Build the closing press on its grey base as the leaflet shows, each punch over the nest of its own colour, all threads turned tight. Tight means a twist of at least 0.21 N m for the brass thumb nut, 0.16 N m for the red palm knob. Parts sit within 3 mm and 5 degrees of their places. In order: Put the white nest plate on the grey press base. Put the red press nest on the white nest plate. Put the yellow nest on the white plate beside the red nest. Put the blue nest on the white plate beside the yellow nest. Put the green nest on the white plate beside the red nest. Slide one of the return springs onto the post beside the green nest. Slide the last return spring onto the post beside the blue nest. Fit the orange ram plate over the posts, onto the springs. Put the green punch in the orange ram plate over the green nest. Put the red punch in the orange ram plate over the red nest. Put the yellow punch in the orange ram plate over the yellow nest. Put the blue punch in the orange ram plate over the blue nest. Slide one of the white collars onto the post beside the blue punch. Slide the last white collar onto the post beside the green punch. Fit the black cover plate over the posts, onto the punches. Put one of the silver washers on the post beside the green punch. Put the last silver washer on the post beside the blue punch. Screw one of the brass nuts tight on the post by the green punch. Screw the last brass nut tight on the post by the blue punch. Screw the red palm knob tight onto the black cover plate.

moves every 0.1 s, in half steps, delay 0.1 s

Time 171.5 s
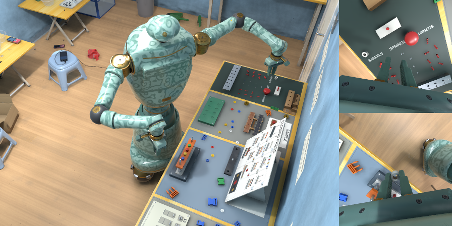C547 R483839502500600500449500586018e414793523 L656843660500600500409500459023e599773703

R548474486500504500500 L537522540500498500500
R565476481500504500500 L545530551500498500507
R579478476498504499500 L549534557500498500500
R582484473498506499500 L553536558
R577492475 L548538554501498498500
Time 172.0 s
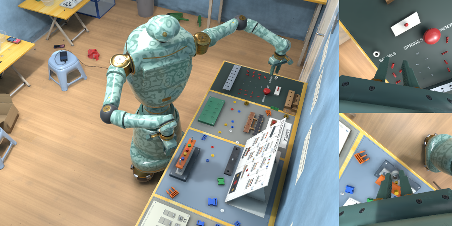C547 R497833498499600501452499588018e429789521 L666850671499600500409499458030e602775699

R566500479498504499500 L539536546
R546508485 L526530531501498498500
R526512490 L514522517
R511508496 L505510509
hold
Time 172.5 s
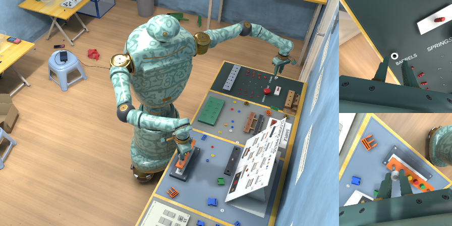C547 R512834492499600500455499589018e447788522 L676859681500600500410499456030e608780691

hold
hold
R500500500 L500514500
L500528500
L500534500
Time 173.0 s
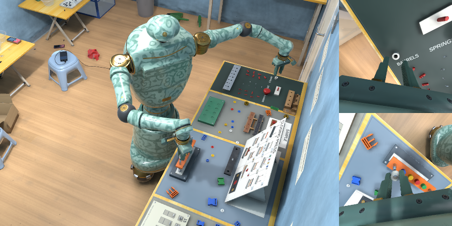C547 R513834492500600500455500589018e447789522 L676861682500600500410500456030e608780690

L498534499
L499528502
L500520500
L499510502
hold
